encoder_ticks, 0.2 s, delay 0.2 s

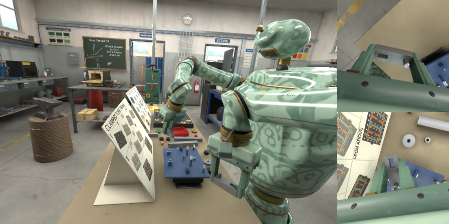R joints 121 13 -115 99 -114 99 -72, 489 -85 995, 18 -27 -95, -84 -54 0, 21. L joints 123 61 -114 135 126 -96 138, 359 244 987, 0 1 -100, 62 -79 -1, 62. Torso joints 302. Base. Camera 547 562 1264, -9 -96 -27, -100 8 5
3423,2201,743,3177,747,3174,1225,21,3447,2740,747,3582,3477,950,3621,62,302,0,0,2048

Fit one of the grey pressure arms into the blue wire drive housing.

3426,2220,749,3269,716,2996,898,0,3448,2740,747,3582,3477,950,3621,52,302,0,0,2048
